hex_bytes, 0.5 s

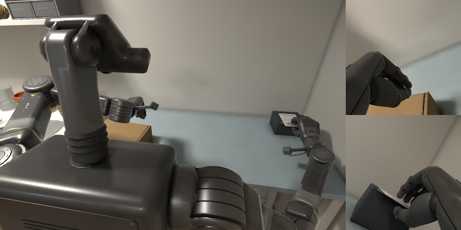R 526 491 714, 17 47 87, 9 -88 46, 15, tips 15 32 124, 21 62 125, 4 62 125, -12 62 122, -27 64 109. L -143 409 706, 11 89 44, 5 44 -90, 0, tips 15 -41 124, 21 -51 126, 4 -50 125, -12 -50 122, -28 -90 109. Base. Camera 567, -2 50 86, 100 4 0

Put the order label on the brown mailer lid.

800800800800800800FFF8028498028007A28028007A28018007A18018007A0800800800800800800800FFB800800800800800800800800800800800800800800800800800800
